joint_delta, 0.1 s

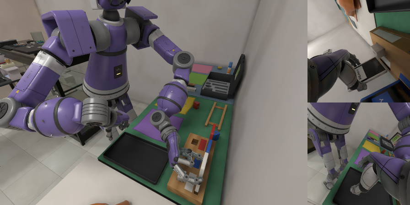R joints 25 54 -18 124 92 -92 -58, 260 -192 917, -17 -4 -99, -25 97 1, 64, tips 15 8 124, 24 86 126, 6 87 125, -10 41 66. L joints 88 0 -117 72 -26 -59 37, 605 -123 923, 96 24 -16, -25 97 0, 58, tips 16 -9 125, 24 -81 125, 6 -81 125, -10 -43 56. Torso joints 482. Base. Camera 678 -409 1351, -57 61 -55, 74 67 -2

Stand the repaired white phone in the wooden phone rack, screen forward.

R500500500500500500500501t500500500i500500500m500500500r500500500 L493494498486495504502485t503462492i499520497m500518496r500501501
